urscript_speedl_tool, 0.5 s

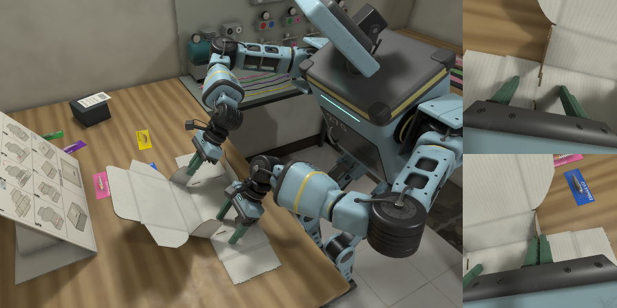R -132 668 734, -57 78 -25, -40 0 91, 3. L -16 712 548, -50 84 -21, -40 0 92, 80. Base. Camera 1550, 0 63 77, 100 1 0

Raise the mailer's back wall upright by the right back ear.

speedl(in_tool([-0.092, -0.001, 0.026, 0.00, -0.38, 0.00]), a=5) # right
rq_move(255) # right
speedl(in_tool([0.021, 0.000, -0.014, 0.01, 0.20, 0.00]), a=5) # left
rq_move(69) # left
set_base([0.000, 0.000, 0.000])
